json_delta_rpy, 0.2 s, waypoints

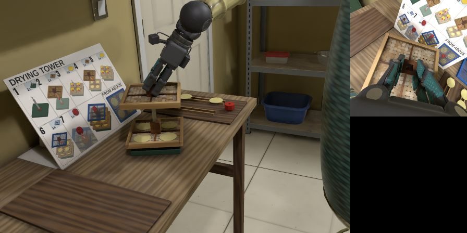R 695 -3 201, 47 35 -81, 61 -79 1, 30. Camera 1 714 560, 59 -69 -43, -78 -63 -7

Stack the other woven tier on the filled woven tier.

{"arm": {"position": {"x": 0.2, "y": -0.4, "z": -16.2}, "rotation": {"roll": 0.0, "pitch": 0.1, "yaw": 0.0}, "grip": 0.18}}
